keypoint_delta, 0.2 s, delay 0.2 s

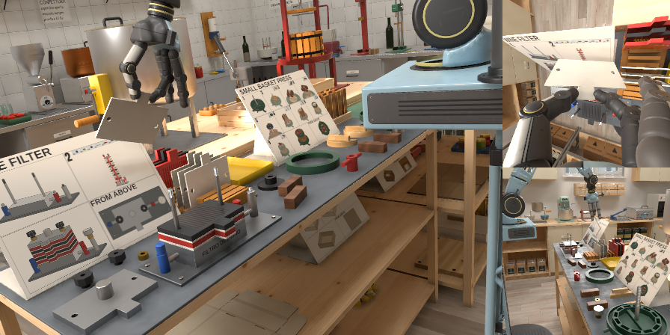R -275 124 1093, -35 92 -15, 61 35 71, 25, tips 0 -26 175, 30 99 175, 0 23 177, -30 99 175. Base. Camera 472, -4 30 95, 99 13 0

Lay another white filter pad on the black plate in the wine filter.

R487517417435457541414458515t500521492i500500500m500469487r500500500 B500500500
